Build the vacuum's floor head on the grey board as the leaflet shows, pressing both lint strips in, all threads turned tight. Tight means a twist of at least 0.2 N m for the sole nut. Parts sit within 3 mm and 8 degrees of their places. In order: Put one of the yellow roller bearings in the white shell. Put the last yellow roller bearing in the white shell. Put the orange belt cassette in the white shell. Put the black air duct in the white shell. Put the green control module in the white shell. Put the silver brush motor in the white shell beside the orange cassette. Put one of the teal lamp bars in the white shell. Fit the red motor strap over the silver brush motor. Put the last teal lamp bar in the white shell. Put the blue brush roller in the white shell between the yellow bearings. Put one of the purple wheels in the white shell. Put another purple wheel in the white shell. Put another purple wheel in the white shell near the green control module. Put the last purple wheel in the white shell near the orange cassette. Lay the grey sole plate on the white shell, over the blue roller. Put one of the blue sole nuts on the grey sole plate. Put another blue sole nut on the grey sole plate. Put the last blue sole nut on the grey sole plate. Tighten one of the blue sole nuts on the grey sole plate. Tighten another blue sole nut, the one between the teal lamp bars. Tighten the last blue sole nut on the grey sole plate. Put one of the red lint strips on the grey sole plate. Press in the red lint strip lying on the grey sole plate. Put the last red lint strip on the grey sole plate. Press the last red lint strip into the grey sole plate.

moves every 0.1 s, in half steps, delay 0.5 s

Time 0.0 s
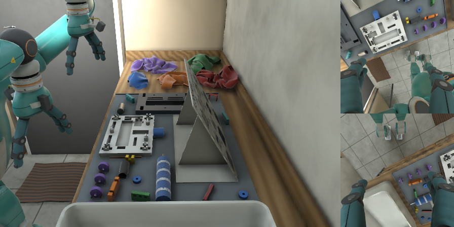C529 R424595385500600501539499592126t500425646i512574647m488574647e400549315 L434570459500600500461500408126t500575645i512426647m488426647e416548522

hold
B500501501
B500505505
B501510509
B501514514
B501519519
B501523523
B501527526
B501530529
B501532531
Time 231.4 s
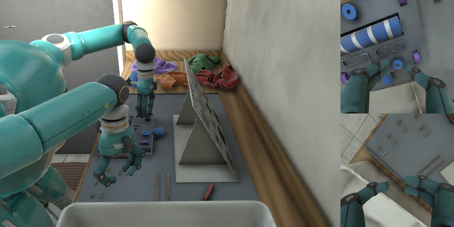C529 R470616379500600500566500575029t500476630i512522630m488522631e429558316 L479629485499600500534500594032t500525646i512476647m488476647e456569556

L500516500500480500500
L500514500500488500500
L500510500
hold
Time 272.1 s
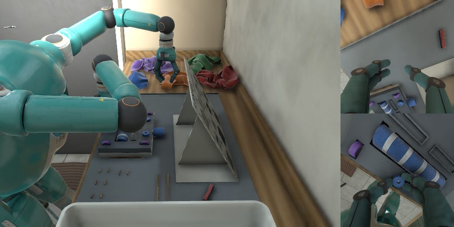C529 R444634471500600500567500426017t500483645i512517646m488517646e474587404 L496616540500600500590500457030t500524645i512477646m488478646e430557575

R498496498500402500500t500497500i500503500m500503500
R498500498500386500500
R500500498500384500500t500497500i500502500m500502500
R500500498500382500500
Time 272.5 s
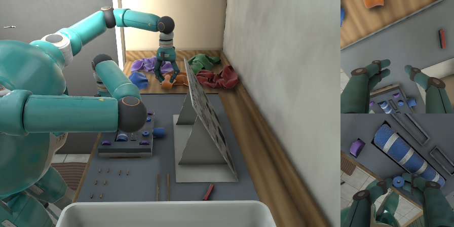C529 R444634471500600500571500429020t500482645i512519646m488519646e474587404 L496616540500600500590500457030t500524645i512477646m488478646e430557575

R500500498500382500500t500498500i500501500m500501500
R500500498498382500500i500501500m500501500
R502500498498382500500
R502500498500382502500
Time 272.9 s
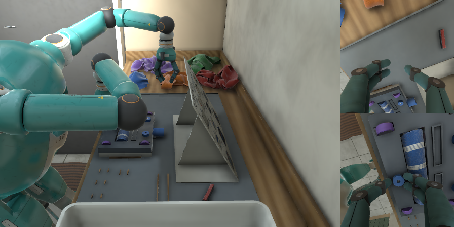C529 R444633471500600500600500493026t500479645i512522646m488522646e475585403 L496616540500600500590500457030t500524645i512477646m488478646e430557575

R502500498500382502500
R502500498500382500500
R502500500500384500500
R502500500498384500500
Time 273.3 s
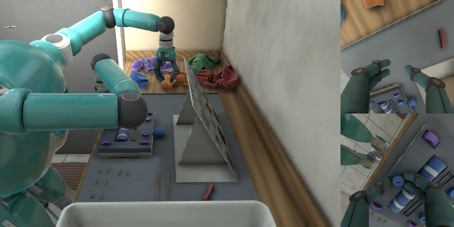C529 R444633471501600500568500573029t500476645i512523646m488523647e475583403 L496616540500600500590500457030t500524645i512477646m488478646e430557575

R502500500498382500500
R502500502500382502500
R502500502500382502500
R500500502500382500500
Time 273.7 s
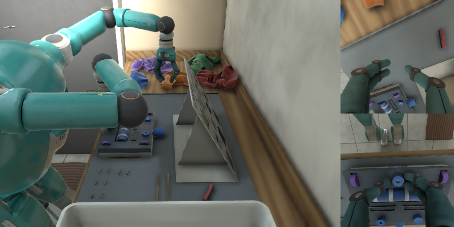C529 R445633470500600500486500599030t500476645i512523647m488523647e475582402 L496616540500600500590500457030t500524645i512477646m488478646e430557575

R500500502500382500500e500488502
R500500502500382500500
R502500502500382500500
R500500502500384500500
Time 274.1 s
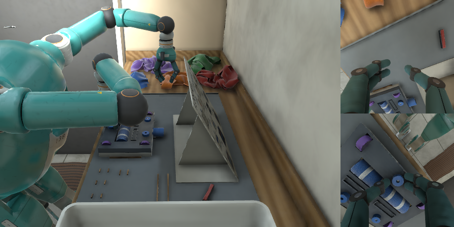C529 R445633471500600500414500552030t500476645i512523647m488523647e475581402 L496616540500600500590500457030t500524645i512477646m488478646e430557575

R498500502500384500500
R498502500500382500500
R498502500498382500500
R500502500498382500500
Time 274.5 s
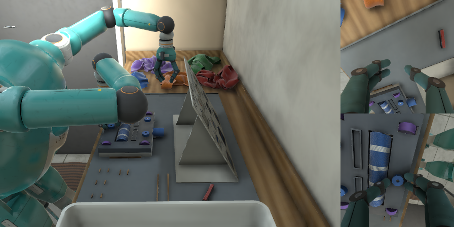C529 R445633471500600500406500465030t500476645i512523647m488523647e475579403 L496616540500600500590500457030t500524645i512477646m488478646e430556575

R498504502500390502500
R498502500500432502500
R500500500500476500500
hold
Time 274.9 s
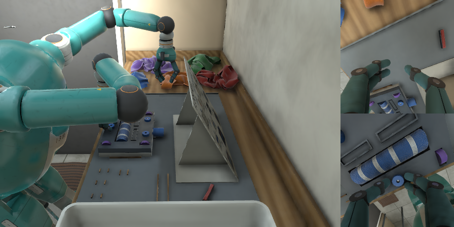C529 R445633471500600500468500405030t500476645i512523647m488523647e475579403 L496616540500600500590500457030t500524645i512477646m488478646e430556575

hold
Rt500503500i500496500m500496500
Rt500504500i500495500m500495500
R500500500500502500500
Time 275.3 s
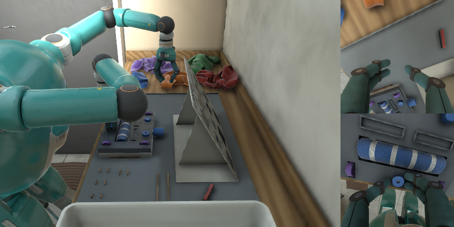C529 R444634471500600500530500405030t500476645i512523647m488523647e475578403 L496616540500600500590500457030t500524645i512477646m488478646e430556575

R500500500500506500500t500504500i500495500m500495500
R500500500500512500500t500504501i500495500m500495500
R500500500500524500500i500500499m500495500
R500500500500560500500t500501499i500498499m500498499
R502502500500598500500t500506497i500494498m500495498
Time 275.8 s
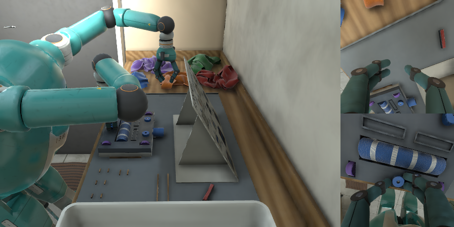C529 R444634471500600500530500405023t500479645i512520647m488520647e475578403 L496616540500600500590500457030t500524645i512477646m488478646e430556575

R502502500500614498500t500508496i500492498m500494497e500500500
R502500500500616498500t500509497i500492498m500493498
R502500498502618498500t500510496i500491497m500493497
R502500498502618500500t500511496m500492497
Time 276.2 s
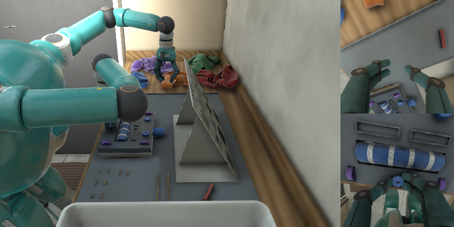C529 R444634471500600500514500401019t500482646i512518647m488516647e475578403 L496616540500600500590500457030t500524645i512477646m488478646e430556575

R500500498500616500500i500490497
R500500498500618500500e500500500
R500500498500618500500
R500500498500618500500
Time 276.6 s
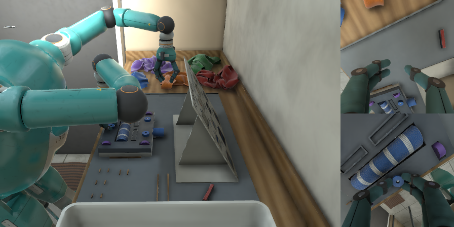C529 R445634471500600500435500424017t500483645i512517646m488516646e475579403 L496616540500600500590500457030t500524645i512477646m488478646e430556575

R498500498500616500500
R498500498500616500500
R498500498500618498500
R496500499500618498500
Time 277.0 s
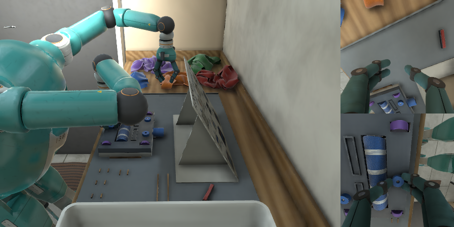C529 R445634471500600500400500502016t500483645i512517646m488515646e475580403 L496616540500600500590500457030t500524645i512477646m488478646e430556575

R496500499500616500500e500502500
R496500499500616500500
R496500499500618500500
R496500501502618500500
